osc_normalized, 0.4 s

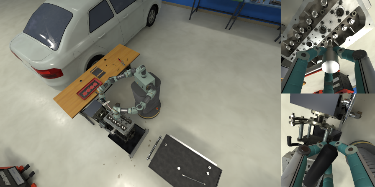R 657 -218 1012, 26 -3 -97, -97 -4 -25, 5, tips 0 -10 147, 9 5 147, -10 6 147. L 640 192 1035, 17 5 -98, -5 100 4, 15, tips 0 21 146, 12 -5 145, -12 -6 145. Base. Camera 605 826 2515, -25 -43 -87, -78 62 -9

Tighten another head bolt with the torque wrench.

[0.000, 0.002, 0.001, 0.000, 0.000, 0.000, 0.98, 0.000, -0.006, -0.006, 0.000, 0.000, 0.000, 0.006, 0.000, -0.001, -0.001, 0.002, 0.000, 0.000, 0.000, 0.000, 0.64, 0.000, 0.000, 0.000, 0.000, 0.000, 0.000, 0.000, 0.000, 0.000, -0.030, 0.098, 0.002]
